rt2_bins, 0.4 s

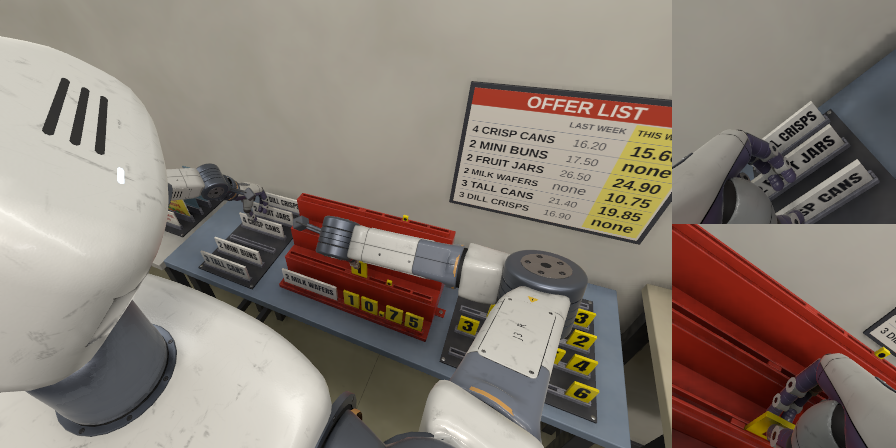R 530 32 936, 5 5 -100, 100 -9 5, 2, tips 15 36 124, 24 52 126, 6 54 124, -10 42 59, -21 41 53. L 631 414 887, 4 0 -100, -100 1 -4, 26, tips 15 -27 124, 24 -68 125, 6 -68 125, -10 -40 66, -21 -39 60. Base. Camera 25 -206 1571, 64 37 -67, 44 -90 -8

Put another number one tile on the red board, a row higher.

0 128 128 125 128 128 128 255 128 125 129 129 130 129 128 129 129 128 128 128 128 128 128 128 128 128 128 128 128 185 128 128 128 128 128 128 128 128 128 128 128 128 128 128 128 128 128 128
